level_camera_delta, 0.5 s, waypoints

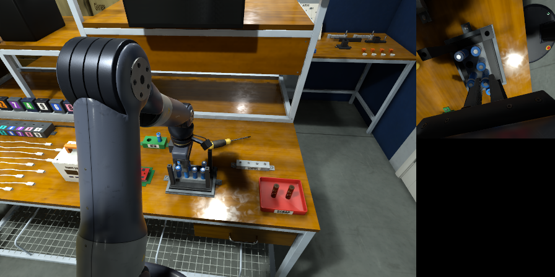R -94 608 510, -1 100 -1, -12 -1 -99, 17. Base. Camera 710, -2 68 73, 100 3 0

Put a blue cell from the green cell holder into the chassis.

R500513500500500500483 B500500500
